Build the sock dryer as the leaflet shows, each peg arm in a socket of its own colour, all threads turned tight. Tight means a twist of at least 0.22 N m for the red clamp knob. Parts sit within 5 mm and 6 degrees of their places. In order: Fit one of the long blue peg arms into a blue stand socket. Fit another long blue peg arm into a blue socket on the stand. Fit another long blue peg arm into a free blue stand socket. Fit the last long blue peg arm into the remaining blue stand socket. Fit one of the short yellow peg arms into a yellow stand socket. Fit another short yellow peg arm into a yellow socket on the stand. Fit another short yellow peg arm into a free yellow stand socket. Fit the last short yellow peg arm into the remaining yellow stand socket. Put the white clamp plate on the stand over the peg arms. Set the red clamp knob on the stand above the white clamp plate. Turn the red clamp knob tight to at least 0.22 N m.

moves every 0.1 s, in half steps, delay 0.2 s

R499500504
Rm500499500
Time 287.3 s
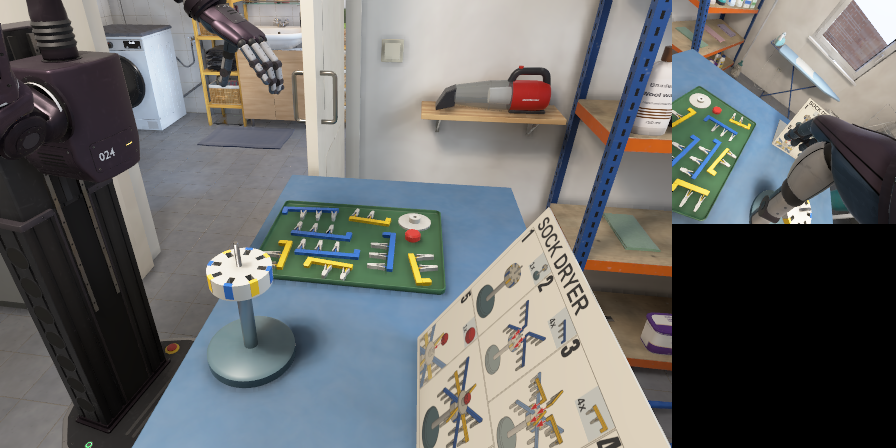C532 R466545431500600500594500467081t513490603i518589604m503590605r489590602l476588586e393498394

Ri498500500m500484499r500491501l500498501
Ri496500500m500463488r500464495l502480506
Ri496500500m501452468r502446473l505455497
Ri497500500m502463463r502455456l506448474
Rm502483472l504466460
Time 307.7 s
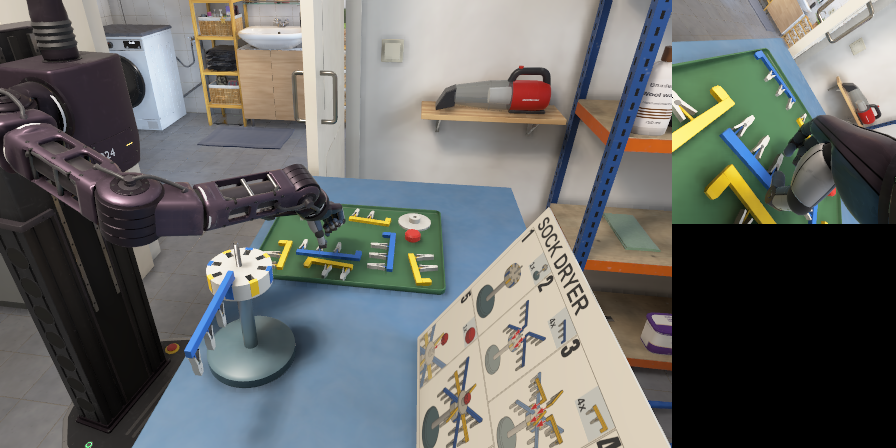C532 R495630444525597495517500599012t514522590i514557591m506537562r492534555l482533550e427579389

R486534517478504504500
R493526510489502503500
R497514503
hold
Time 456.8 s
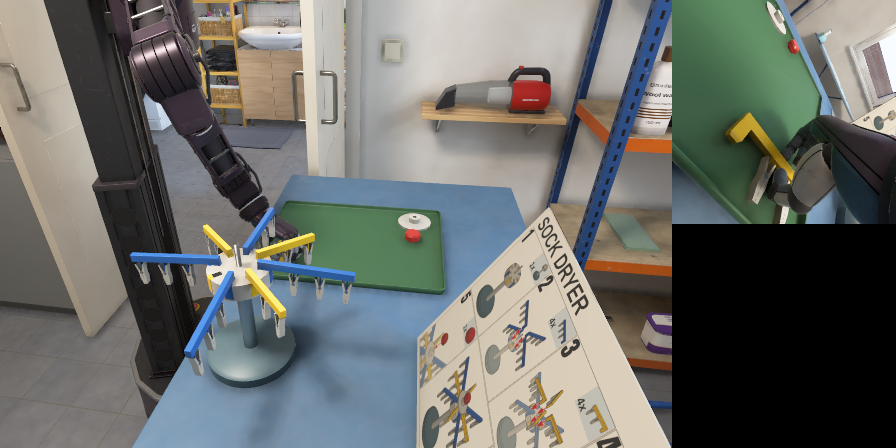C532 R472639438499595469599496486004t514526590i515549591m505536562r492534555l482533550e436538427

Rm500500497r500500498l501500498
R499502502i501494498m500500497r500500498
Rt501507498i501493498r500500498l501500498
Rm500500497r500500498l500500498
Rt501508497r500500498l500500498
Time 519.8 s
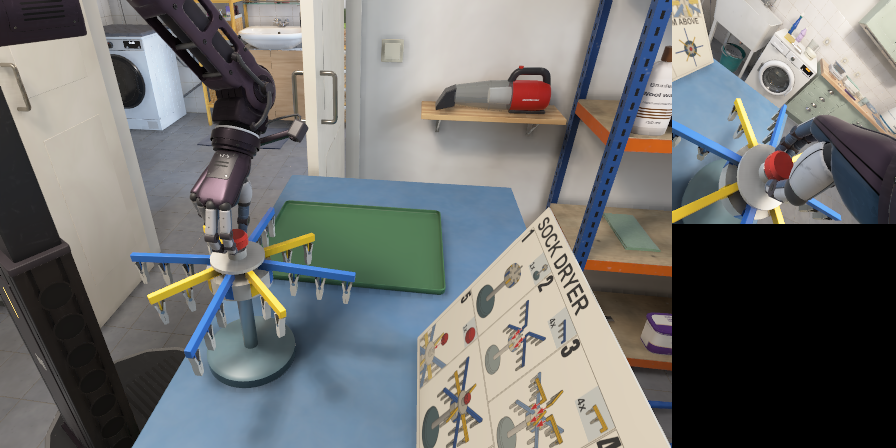C532 R465585377500600500467500405030t511518604i520560605m506560605r492536547l482535543e436487383

R501498503500440500500t501498500m500505500r500499503l500499503
R499498502500414500500m500502500r500498506l501498505
R497498501498398499500r500500503l500499503
R497498503500390500500r500500503l500500503
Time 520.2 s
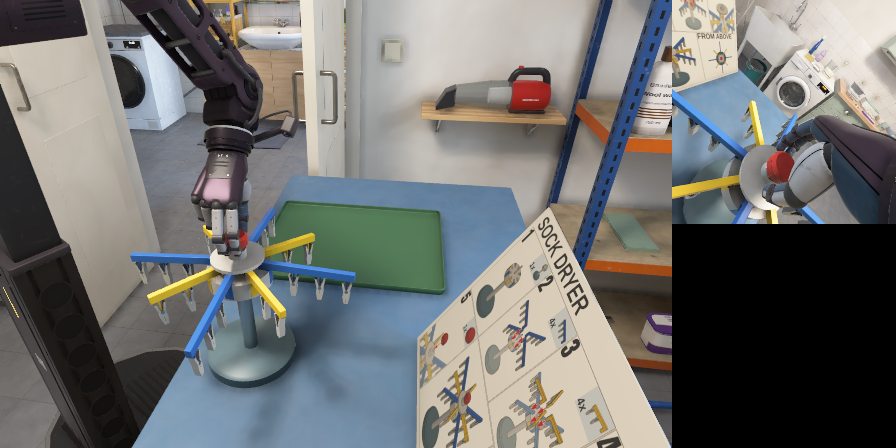C532 R466585377500600500494500400040t512513604i520565605m506566605r492535550l482534545e435485383

R497500503500390500500r500500502l500500501
R499500502500390500500l500500501
R501498503501392498500r500500502l500500501
R499498502500402500500r500500501
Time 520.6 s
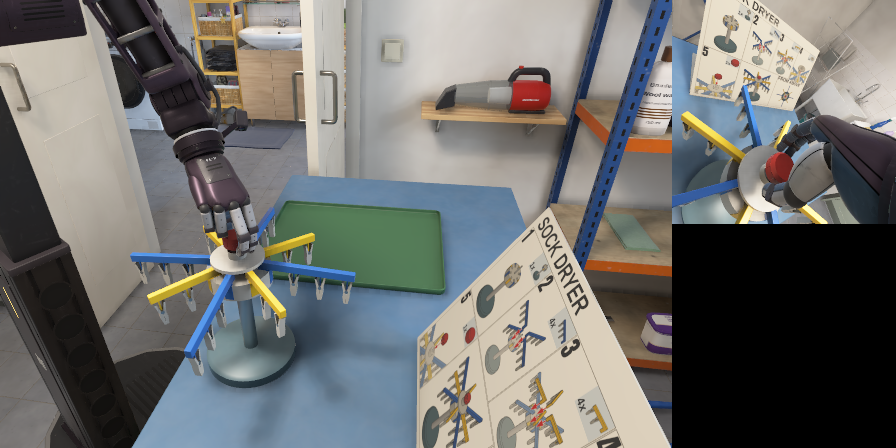C532 R466585377500600500564500423040t513513604i520566605m506566605r492534554l482533548e429480381

R495498503500418500500t500505500i500495500m499495500r500500501l501499502
R495500503500452500500
R497500501500482500500i500495500
Rt500504500i500495500m500496500
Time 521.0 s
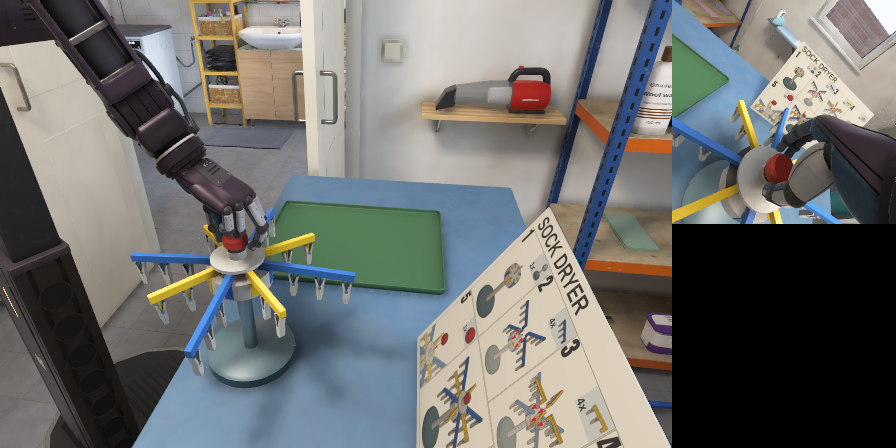C532 R466584377500600500597500476036t513515604i520563605m505563605r492534555l482533550e417480376

Ri500494500m500496500
Rt500499500i500499500m500496500
Rt500504499i500498499m500499499
Rt501511498i499496499m500497499r500500498l500500498
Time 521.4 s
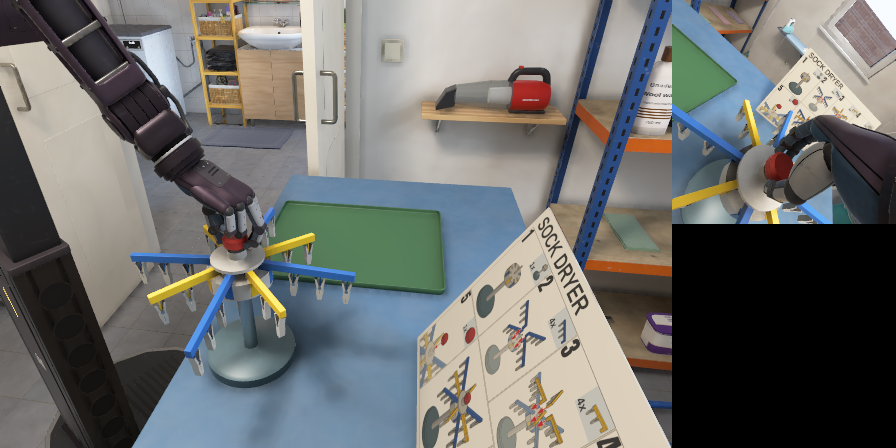C532 R466585377500600500598500479030t512516605i520559606m505559605r492534555l482532550e414481375

R499498504500502500500t502518496i499492498m500495498
Ri499492498m500494498r500500497
Rt502517496i499490498m500492498l501500498
R501498503500516500500r500500498
R503498503500544500500r500500498l501500498
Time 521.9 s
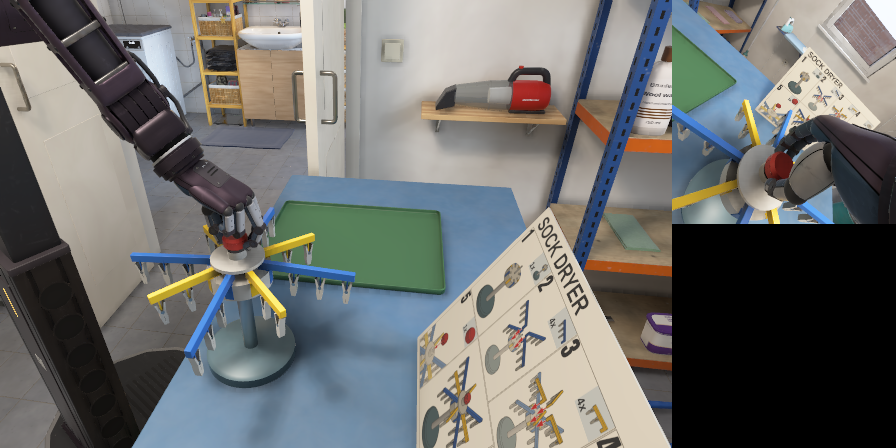C532 R465585377500600500598500478028t512519604i520559605m505559605r492534553l482532548e414480375

R503498505500574500500i498491498r500500498l500500498
R501498504500596500500
R501500504498610499500i498492498r500500498l500500498
R499500502497614501500
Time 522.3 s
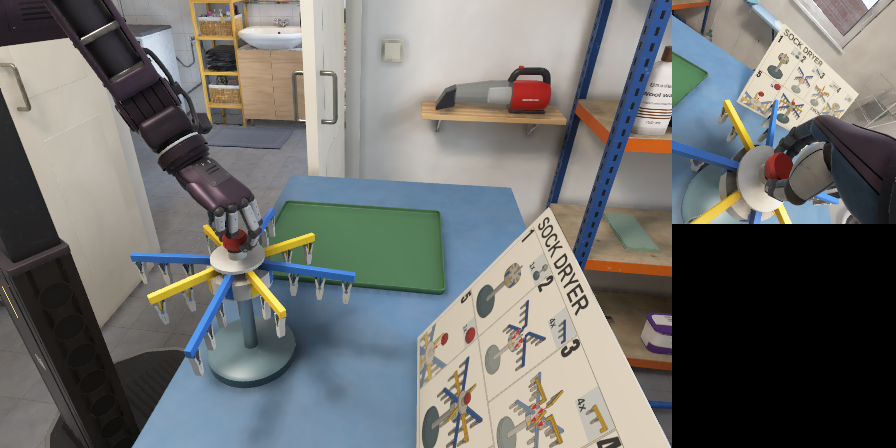C532 R466584377500600500584500446027t512518604i520558606m505558605r492534551l483533546e420479378

R499500504499612502500
R499498504500612500500t504517496r499501498l500501499
R499498504500614500500
R499500504500614500500
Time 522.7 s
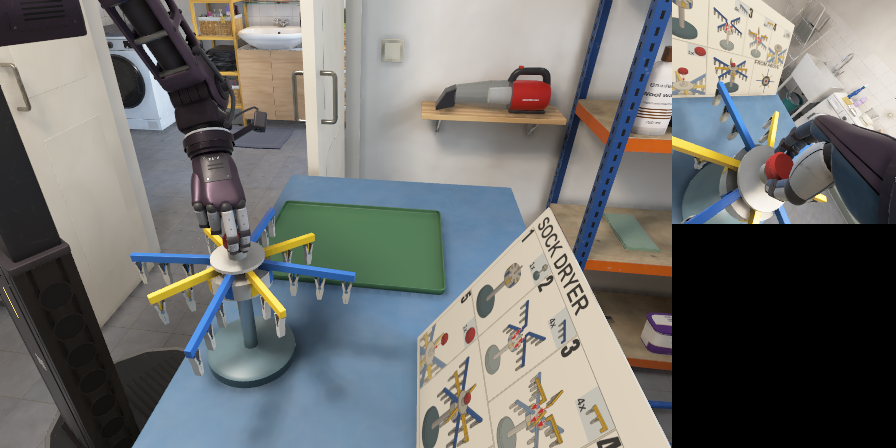C532 R466585377500600500523500403027t512519604i520558606m505559605r492534549l483533544e432481382

R498498506499606502500e540524521
R500498506499594502500e542514526
R500500506500566500500t501509498i499495499m500496499
R500498506498534499500t499500500i500499500m500499500
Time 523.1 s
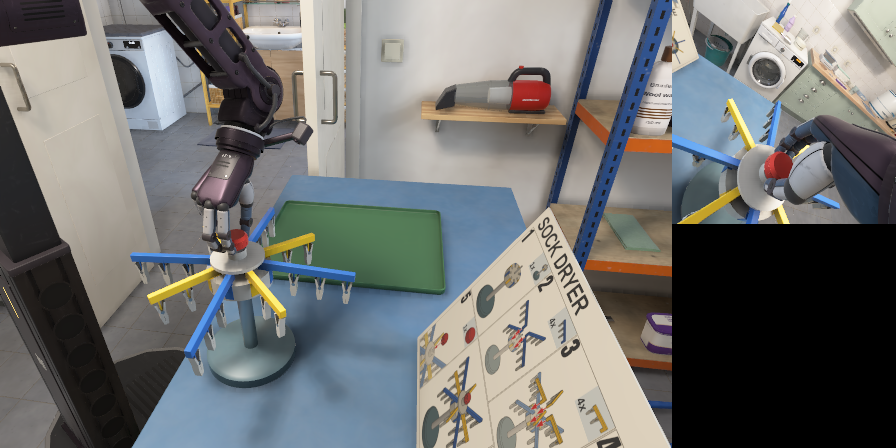C532 R465585377500600500451500413027t513519604i520559606m505558605r491535548l482534544e438486385

R501498504500508500500t499497500i500501500m500502500
R501500504500498500500t500495500i500503500m500504500
R501500504500480500500t500494500i500506500m500506500r500500501l500500501
R499500504500452500500t500496500i499506499r500499503l500500503
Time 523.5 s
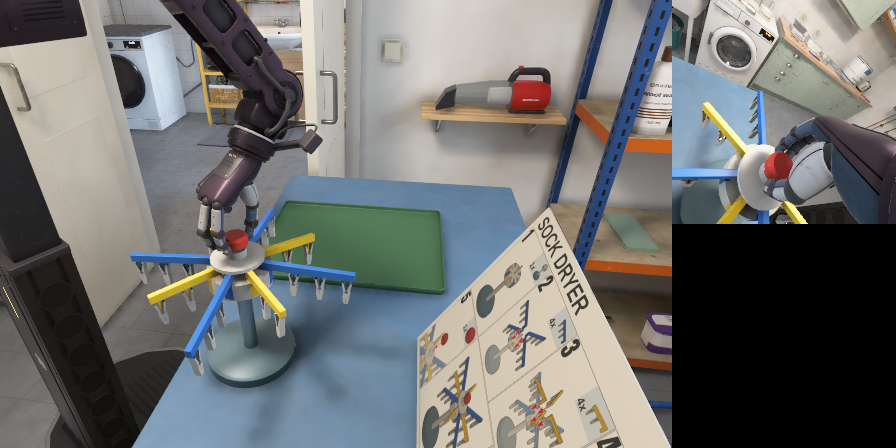C532 R466585377500600500433500426031t513517605i520561606m505561606r491535548l482534544e442487387

R499498502500422500500t500499500i500504499m500502500
R499498502500402500500i500500499r500499506l500499505
R499498502500390500500i500499500r500500504
R499498504500386500500r500500503
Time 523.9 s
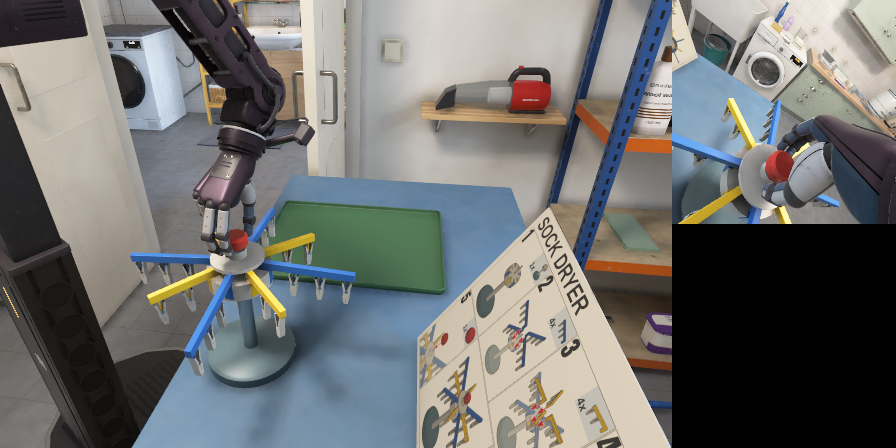C532 R466585377499600500465500406041t513513605i520566605m505565606r491534551l482533546e441485387

R499498504500386500500r500500502e469476486
R499498504501388498500
R499498502503386499500
R499498502502386501500
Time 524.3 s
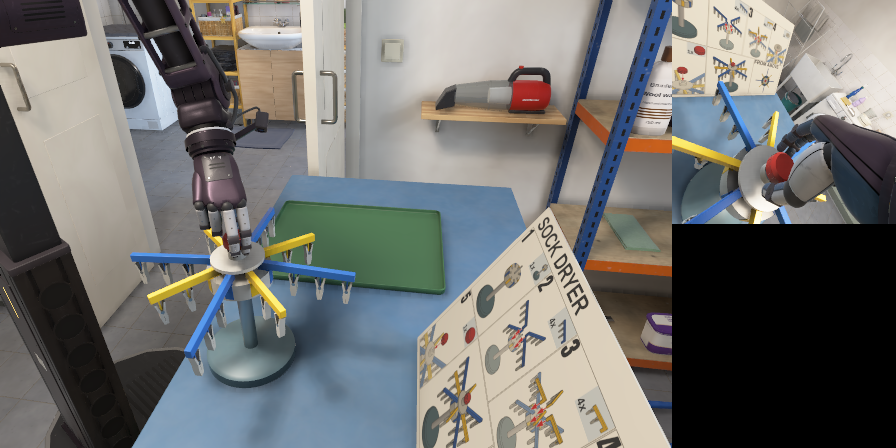C532 R466585377499600499541500409039t513514604i520565605m505565606r491534555l482532550e437479385

R497498501500394500500
R497498503501406498500
R496500501500434500500t500505500i500495500m500494500
R496500499500468500500
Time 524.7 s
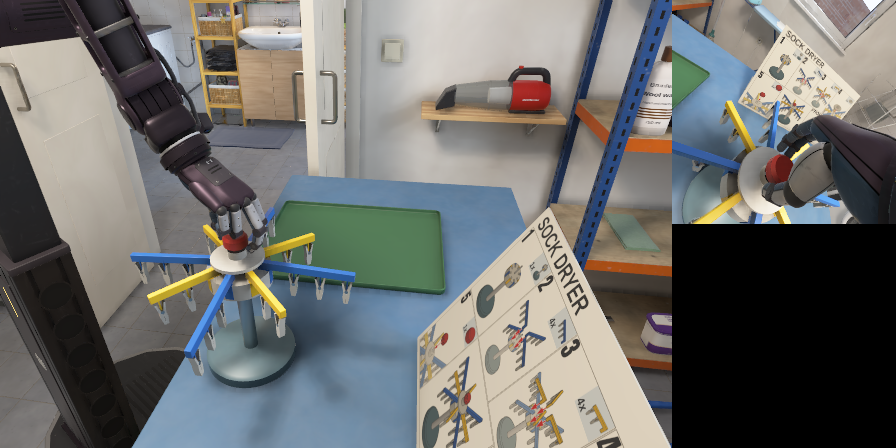C532 R466584377500600500593500462039t513514604i520565605m505565606r491533555l482532550e426477380

Rt500505500i500495500m500494500
Rt500504500i500495500m500494499
Rt500499500i500495500m500499499
Ri500495500
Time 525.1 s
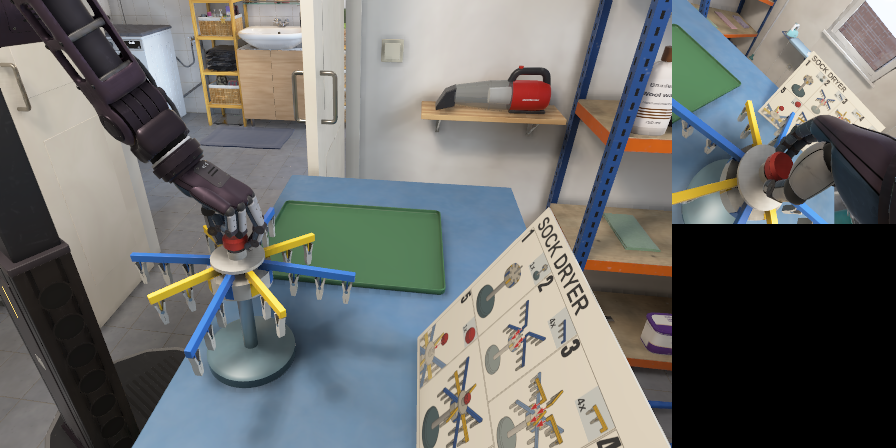C532 R465585377500600500599500483031t513517605i520560605m505560606r491533555l482532550e416479376

Rt500507499i500499500m500497499
Rt501514497i499497499m500493498r500500498l501501498
Rt501514497i499496498
R501500504500506500500t501513497i499494498m500493498r500500497
R501498504500530500500l501500498
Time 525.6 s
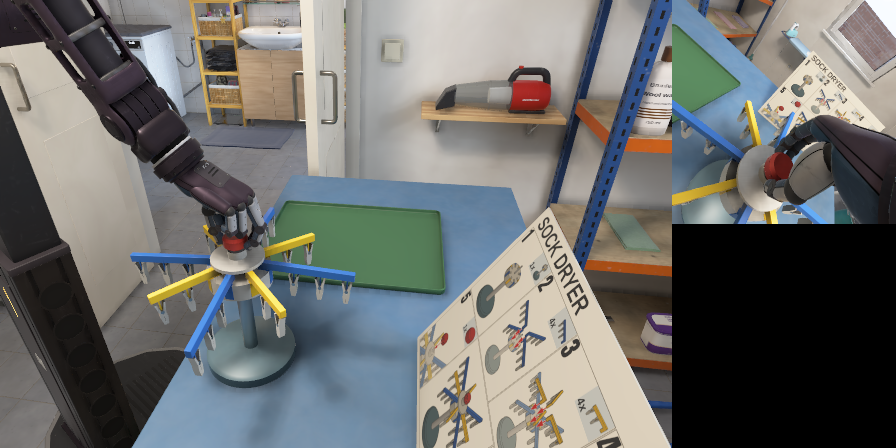C532 R466585377500600500598500483028t513518604i520559606m505559605r492533555l482533549e416479376

R503498505500560500500r500500498e567486525
R503498503498586499500r500500498l500500498
R501500503498604499500t502514497m500492498r500500498l500500498
R499500504497610501500t503517496i499494499r500500498
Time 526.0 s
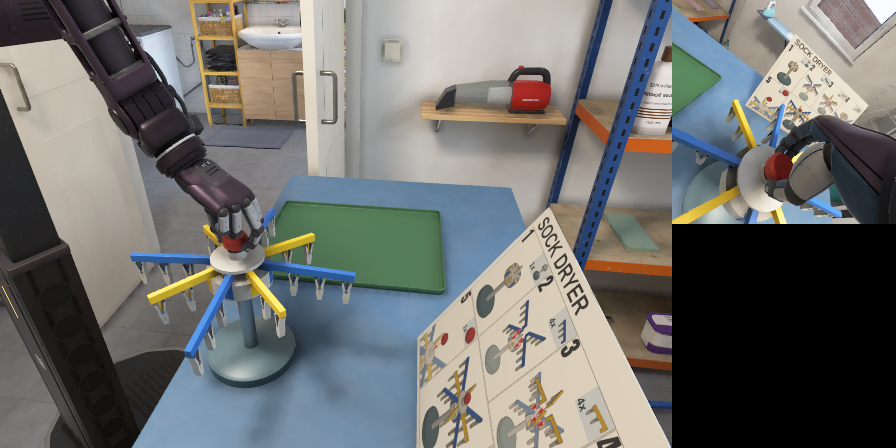C532 R466585377500600501590500457028t512518604i520558605m505558605r492533552l483533547e422478379

R499498504499612502500t504519496i499493499m500491498r500500498l500500498
R499500504500612500500t504518496m499491497r500501498
R499500504498612499500i499492498l500501499
R499500504500614500500r500501499l500501499
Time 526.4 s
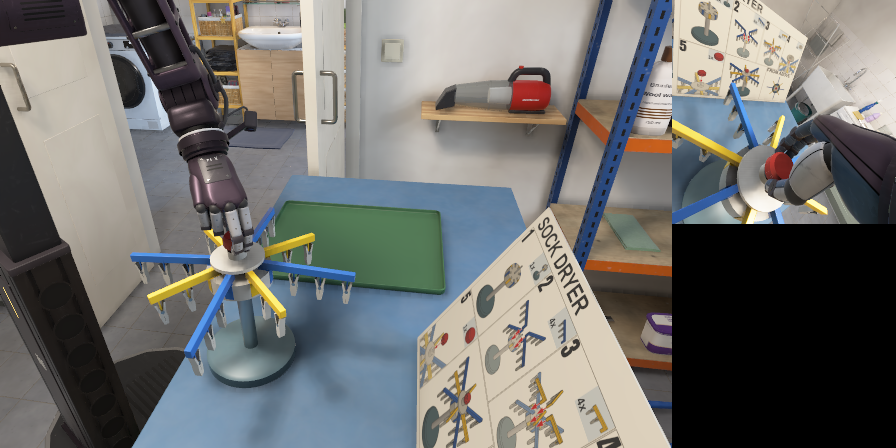C532 R466585377500600500536500407027t512519604i520558605m505558606r492533550l482533544e435478384

R501500504500612500500
R500500506500600500500
R500498506500582500500t501513497i499494499m500493498r500501499
R500498506500548500500t500504499i500498499m500498499r500500499
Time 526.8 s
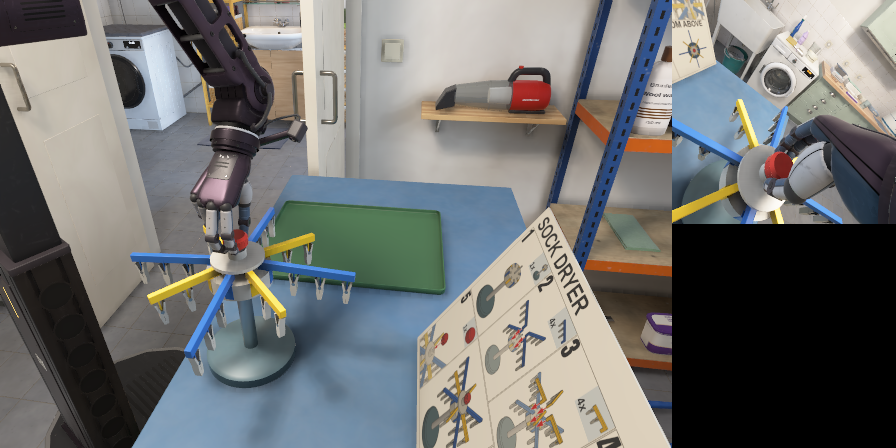C532 R466585377500600500461500408027t513519604i520558605m504558605r492534548l482534543e441483387

Rt500499500i500501500m500501500r500500501
Rt500496500i500503500m500503500r500499501
R501500504500492500500t500494500i500504500m500504500
R501500504500466500500t499494500i499505500m500506500r500500503l500500502
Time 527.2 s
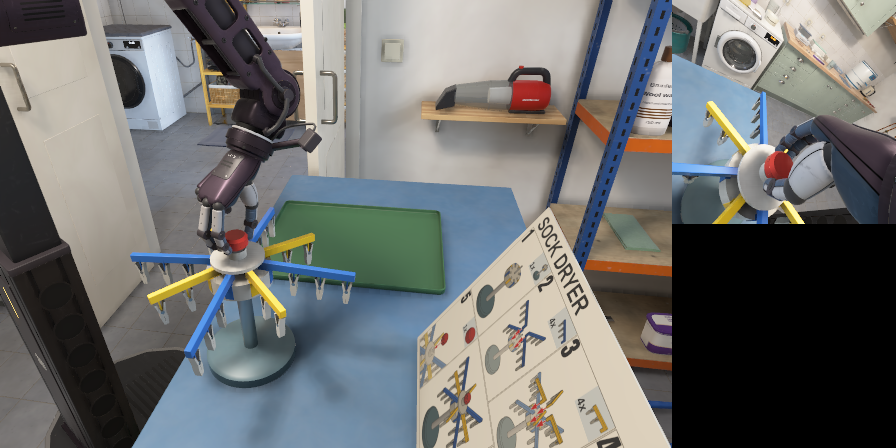C532 R465585377500600500436500423030t514518604i520560605m504560606r492534548l482534543e443486388

R499500502500438500500t499497500i499504500r500500503l500499503e486490491
R497498501500412500500i500502500m501502500l500499505
R499498502500396500500r500500502
R497498501500388500500t500501500i500499500l501499503
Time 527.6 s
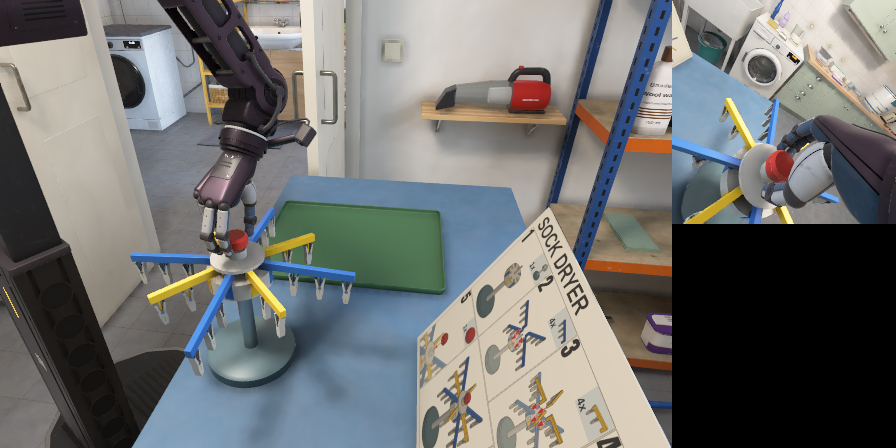C532 R466585377500600500461500408041t513513604i519566605m504566606r492534551l482534545e442485388

R499498502500386500500r500500502
R499498504500388500500l500500501e464480482
R499498504500386500500r500500502l500500501
R499498502503386499500
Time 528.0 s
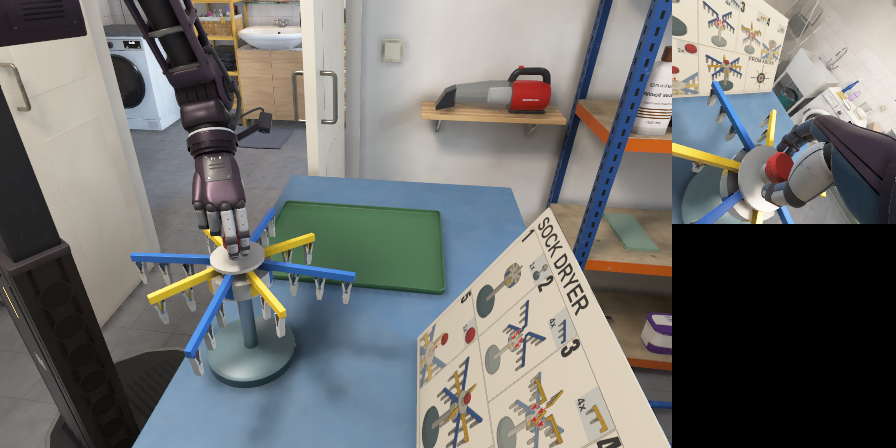C532 R466585377499600499536500407040t513513604i520565605m505566606r492534553l482533549e438479386

R497498501503388499500r500500502
R497498501500400500500e406518458
R496500501500416500500t500505500i500495500m500494500
R496500499500450500500
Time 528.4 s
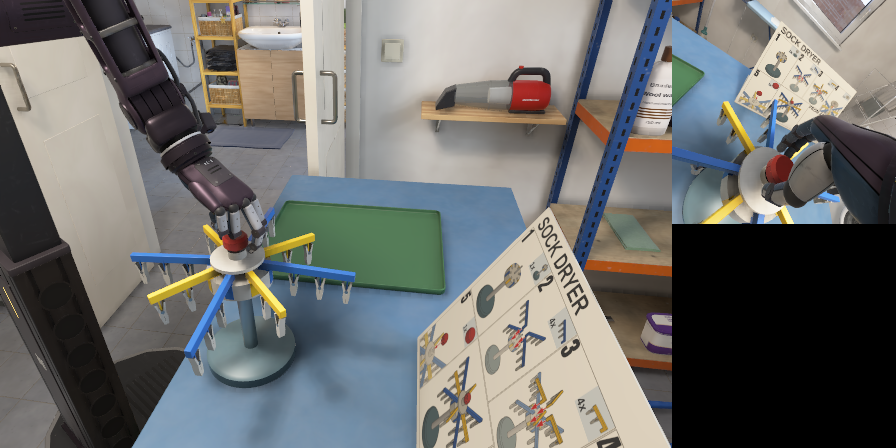C532 R466585377500600500591500459039t513513604i519565605m505565606r492534555l482533550e427477381

Ri500495500m500494500
Rt500504500i500494500m500494500
R503500505500502500500t500504500i500499500m500499499
Rt500506499i500498499m500497498r500500499
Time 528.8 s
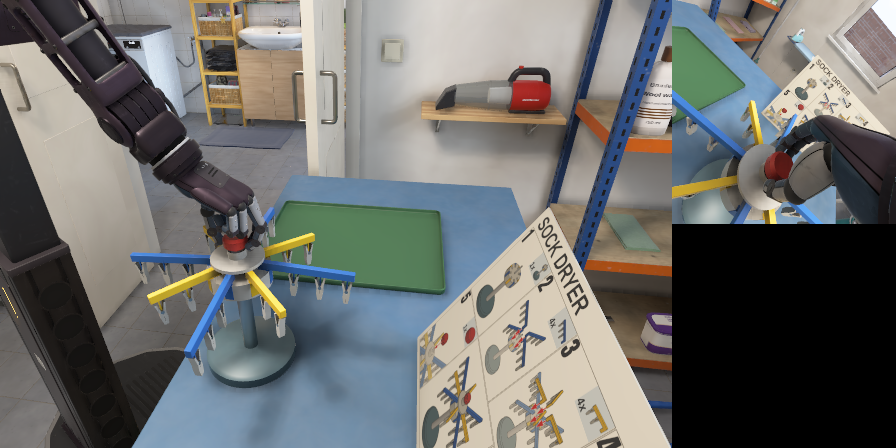C532 R465585377500600500599500488031t513517605i520560606m505560606r492534556l482533550e414481375

Rt501513497i500496498m500495497r500500498l500500498
R499498502t502517495i499493498m500491497l501500498
Rt502516496r500500497
Rt502516496i499492499m500490498l501501498
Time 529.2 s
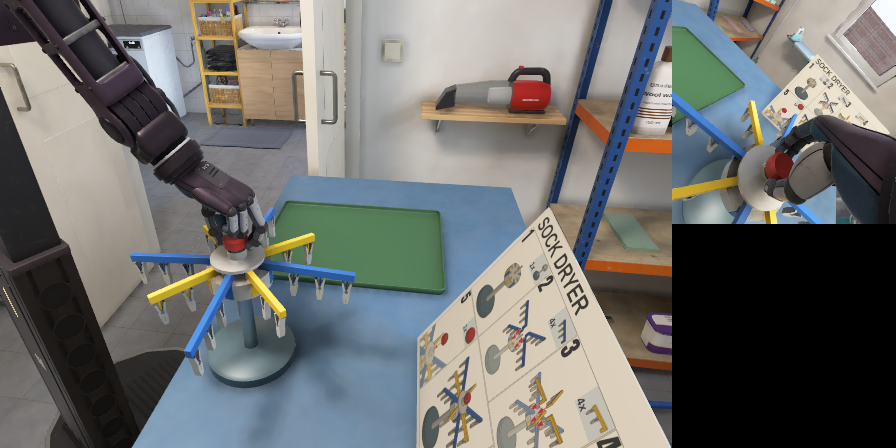C532 R465585377500600500599500487028t513519604i520559605m505560605r492534554l482533549e414481375

Rr500500498
Rr500500498l500500498
R501498503
Rr500500498l500500498
hold
Rm499492497r500500498l500500498
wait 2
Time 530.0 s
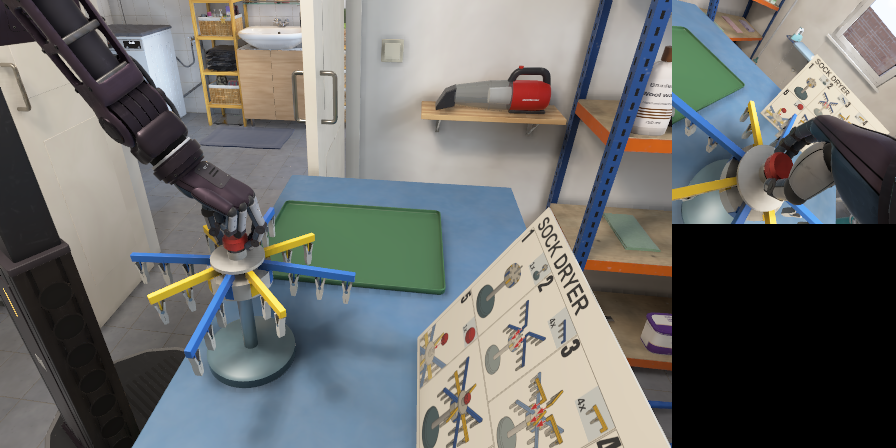C532 R466585377500600500599500487027t513519604i520558605m506558606r492534550l482533545e414481375

R501498503500528500500t501514497i499495499m500493498r499501499l500501499
R503498503500558500500t501512498i499496499m500495498
R503498503498582499500t501514497i499495499m500494498e584480533
R501498503498594499500t502516496i499494498m500493497r500501499l500501500
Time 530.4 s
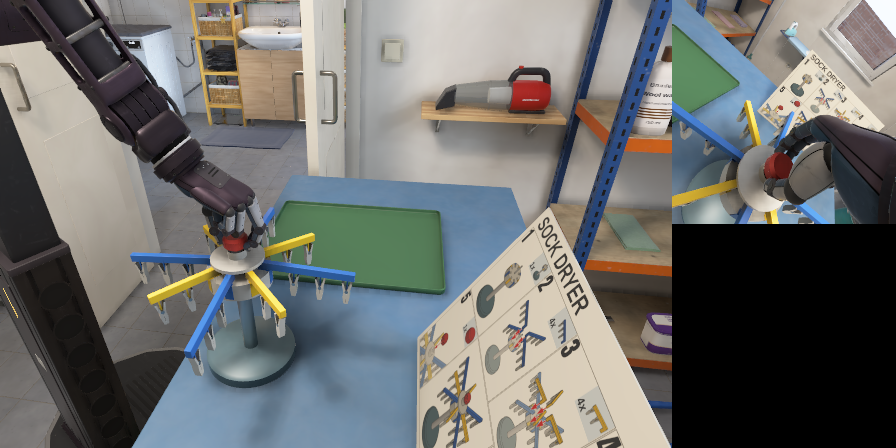C532 R466585377500600501597500476027t513518604i520558605m505558606r492534548l482534543e416480376

R499498502498602499500t503519495
R499498502500604500500r500501499
R499498504499604502500r500501499
R499498504499604502500
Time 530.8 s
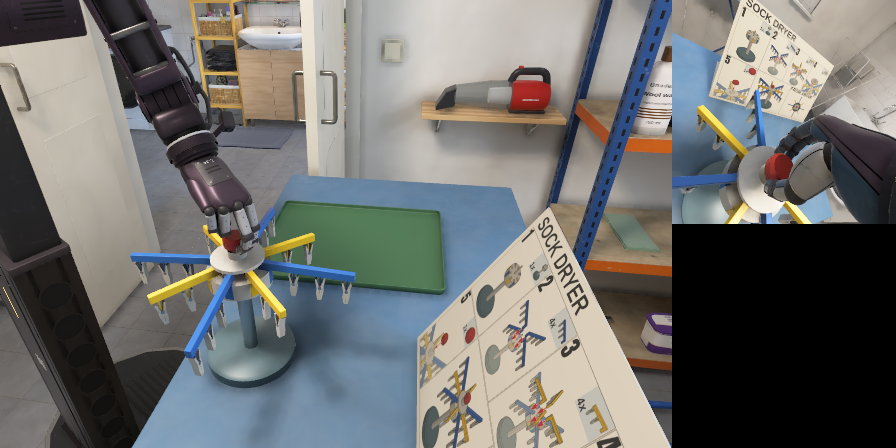C532 R466585377500600500563500422027t512518605i520557605m505558605r492535548l482535543e430478382

R499498504497604501500
R501498504498602499500
R501498504500602500500
R501498504500602500500
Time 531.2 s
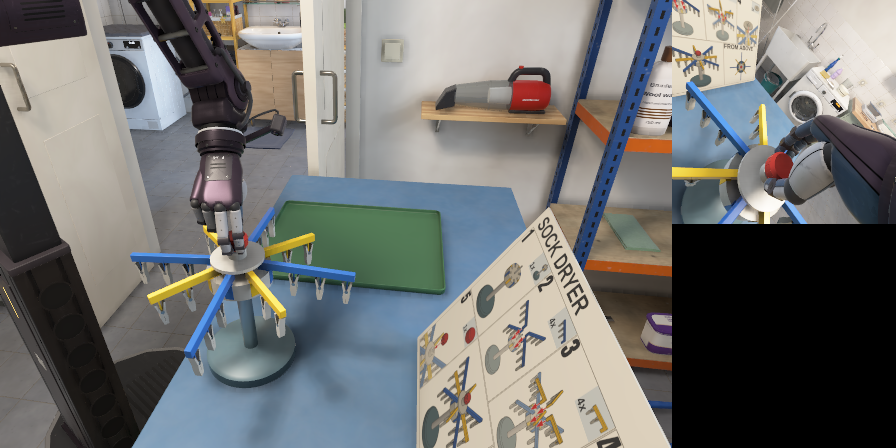C532 R466585377500600500497500400027t513519604i520558605m505559605r492536547l482535543e438481386

R501498504500592500500
R501498504500576500500t502512497i499494499m500493498
R501498504500544500500t500504499i500498499m500497499
Rt500498500i500501500m500501500
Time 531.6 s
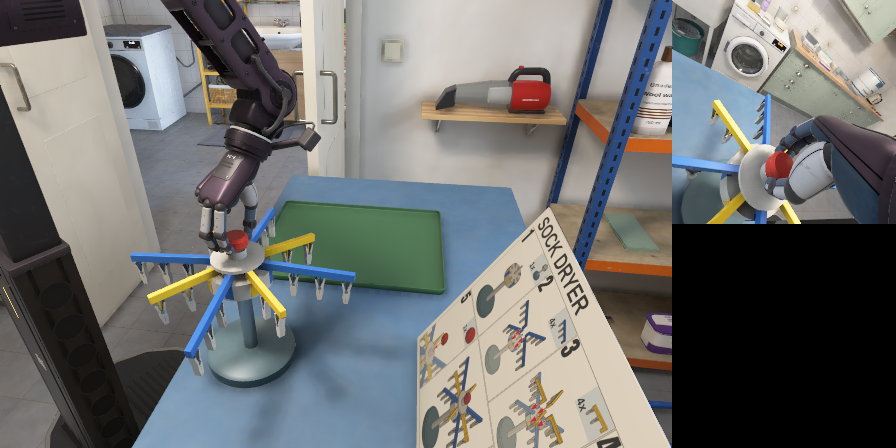C532 R466585377500600500436500423027t513520604i520559605m505560605r492536547l482535543e443486388

Rt500496500i500503500m500503500
R499498504500492500500t500495500i500504500m500504500
R499498504500468500500t500495500i499505500m500504499r500500503l500500501
R499498502500438500500t500497500r500499503l500498504
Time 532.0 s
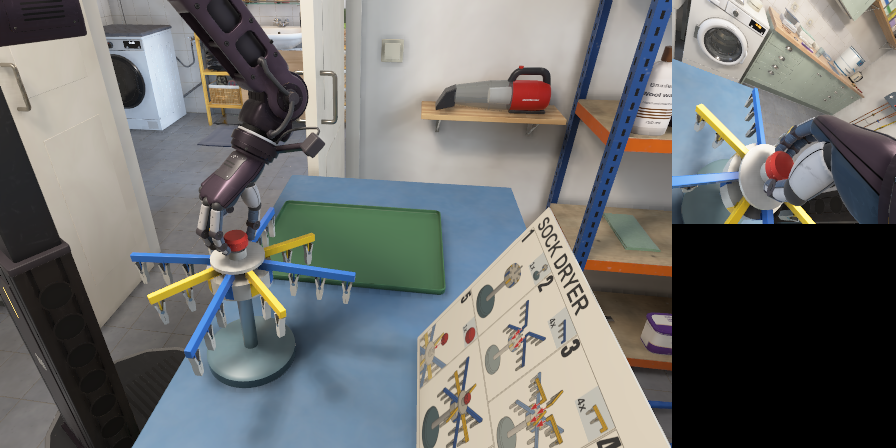C532 R466585377499600500427500432032t513517604i520561605m505562606r492536547l482535543e444487388

R499498502498412499500i500502500m500501500r500498506l500499503
R499498502501396498500r500499503
R499498504501388498500r500500503l501499502
R499498504500388500500r500500502l501499503
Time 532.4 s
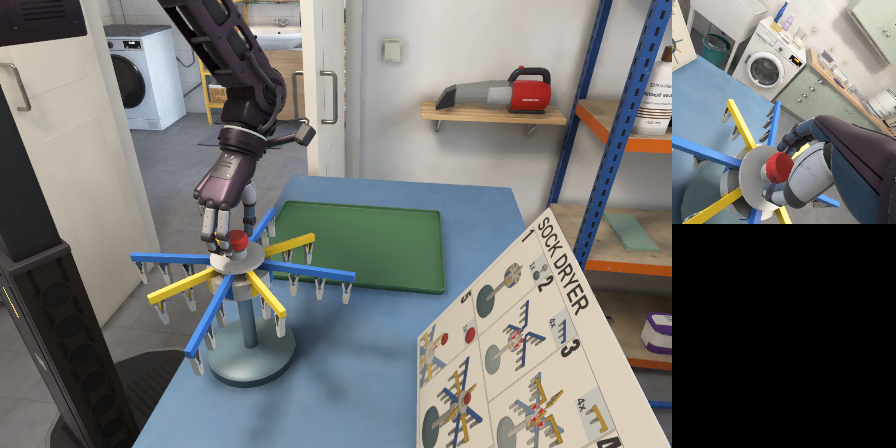C532 R466585377500600499465499406039t513514604i520565605m505566605r492534551l482533546e442484388

R499498504500388500500
R499500504500388500500r500500502
R499500502500388500500l500500501e453490475
R499498502500390500500r500500501
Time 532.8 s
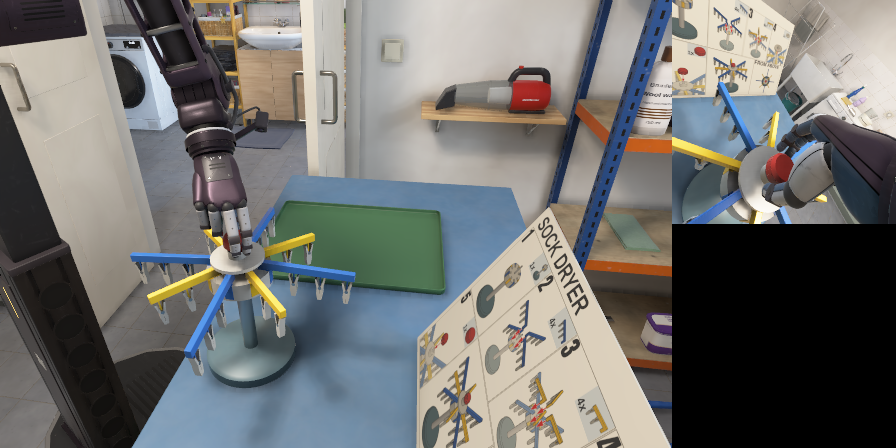C532 R466585377500600500541500409040t513513604i520565605m505565605r492534554l482533549e439478387

R497498501500400500500e418504460
R496498501500418500500t500505500i500495500m500495500
R496500499501452498500
R498500499500480500500i500495500m500495500
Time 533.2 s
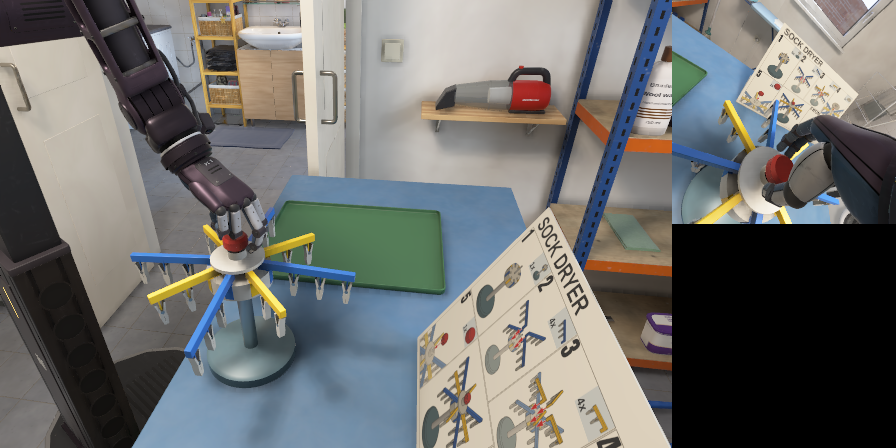C532 R466585377499600499591500459039t513514604i520565605m505565605r492534555l482532550e428477381

R501500503500498500500t500504500i500495500m500494500
Ri500495500
R501498503t500499500i500495500m500500499
Rt500501500i499500500m500498499
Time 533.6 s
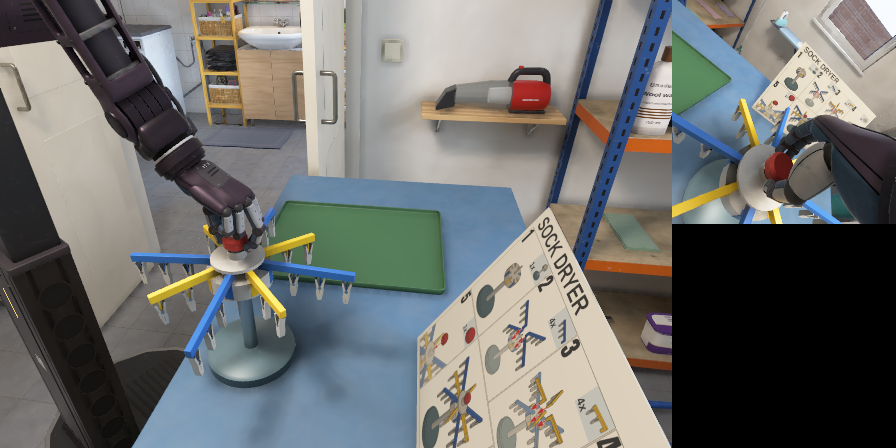C532 R466585377500600500596500473030t513517604i520559605m505559606r492534555l482532550e421478378

Rt501508498i499498499m500495498
Rt501514497i499495498m500493498r500500497l500500498
Rl501500498
Rt501512498
R501498504500506500500r500500498l501501498
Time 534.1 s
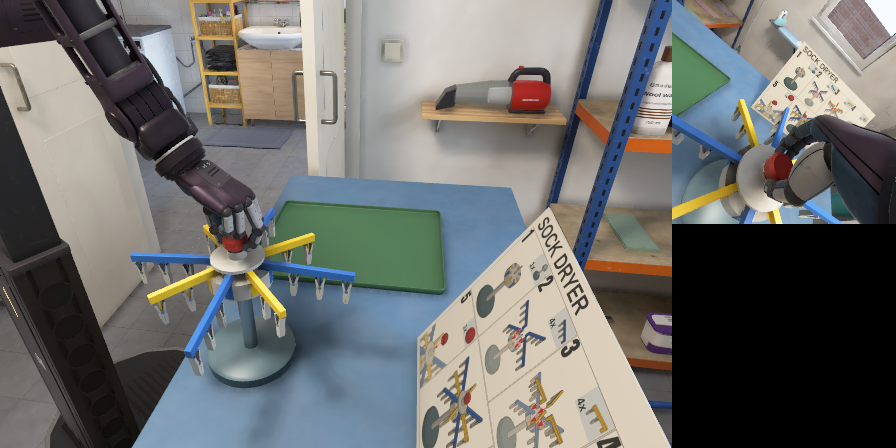C532 R466585377500600500596500472028t513518604i520558605m505558605r492534554l482533549e421478378

R501498504500530500500i499495499r500500498
R501498503500560500500r500500498l500500498
R501498503500586500500
R501498503498602499500t501513497m500493498r500500498l500500498
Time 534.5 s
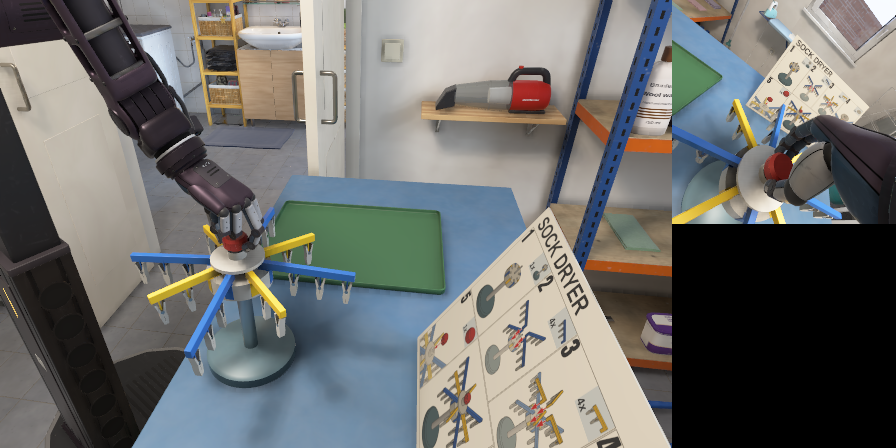C532 R466585377500600500592500460028t512518604i520558605m505558605r492534551l483533546e423478379

R499500504498612499500t502515497i499494499r500500498
R499500504498614499500t503517496m500492498
R499498504500612500500i499493498r500501498l500501499
R499498504500612500500
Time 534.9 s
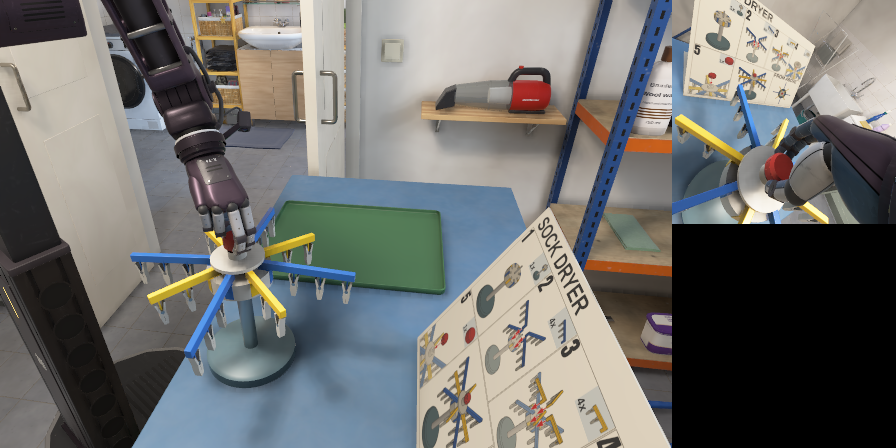C532 R466585377500600500544500410027t511518604i520557605m505558605r492534549l482533544e434478384

R501500504500614500500m499491497
R501498504500610500500
R500498506500600500500
R500498506500584500500t502512498i499494499m500493498r500501499
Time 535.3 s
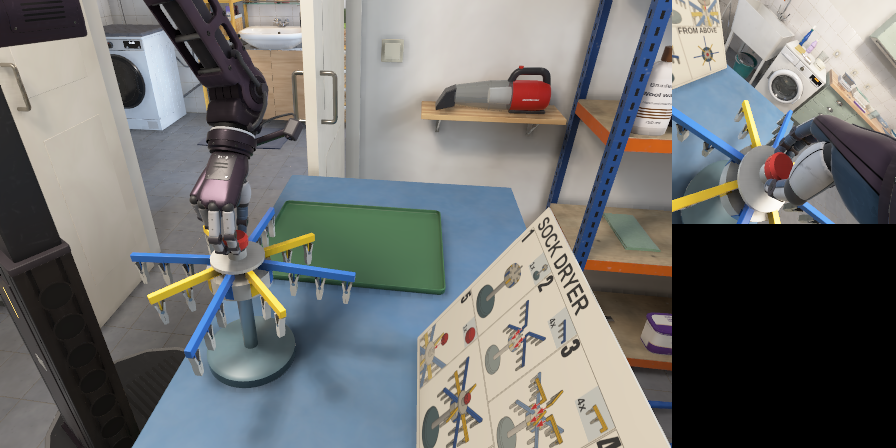C532 R466585377500600500469500405027t512519604i520558605m505558606r492535548l482534544e440483387

R502498507500550500500t500504499i500498499m500498499
R503498505500518500500t499499500i500501500m500501500r500499500
Rt499496500i500503500m500503500r500499500
R501498504500492500500t500494500i500504500m500504500
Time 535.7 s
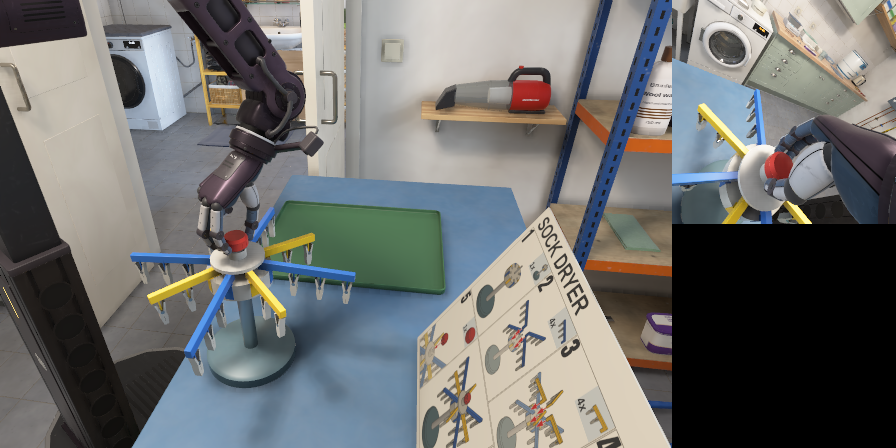C532 R466585377500600500428500430028t513519604i520559605m504559606r492536547l482534544e444487389

R501500504500466500500i499505500m501506499r500499502l500499502
R499500502500438500500t500498500i499505500r500499505l500499504e486488491
R497498501500412500500i499502500m501502500r500500504
R497498501500396500500r500500503
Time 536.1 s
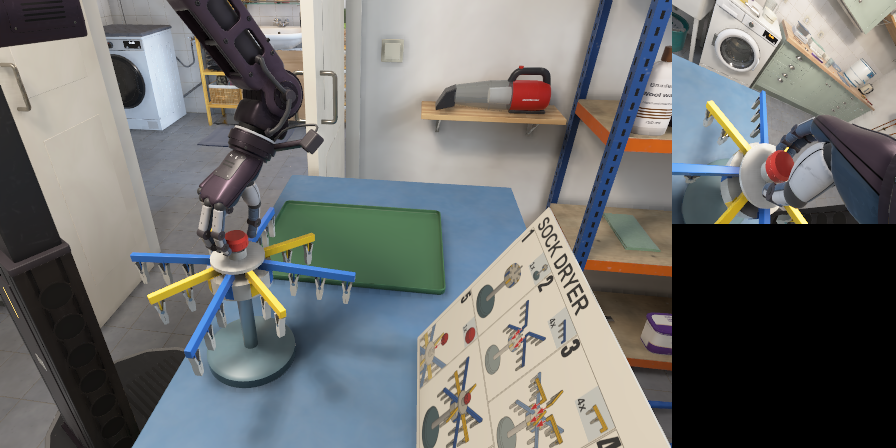C532 R466585377499600500439500421039t512513604i520564605m505565605r492534548l482533544e444486389

R497498501500390500500m500499500l500500501
R499498504500388500500r499500502l500500501
R501498504501388498500l500500501e471478487
R499500504501386498500l500500501
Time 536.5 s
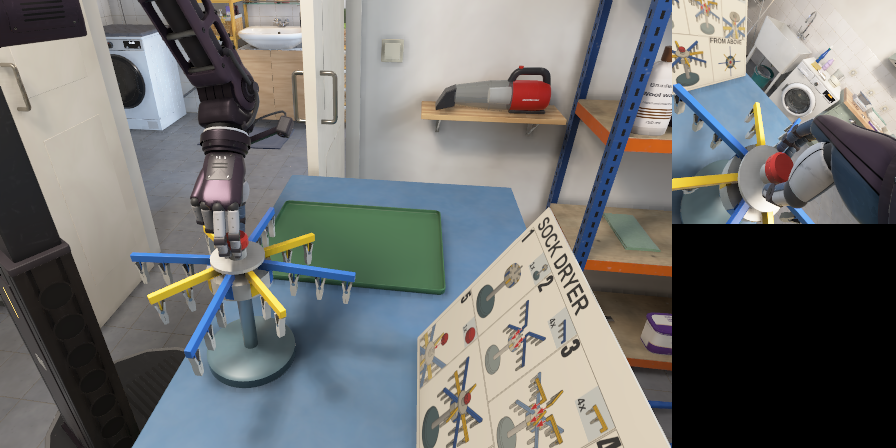C532 R466585377499600500505500400040t512514604i519565605m506566605r492534552l482533548e440481387

R499500502501386498500r500500502l500500501
R499498502500390500500l500500501
R497498501500400500500e423504463
R497498501500418500500t501505500i501495500m500495500l501500501e415514463
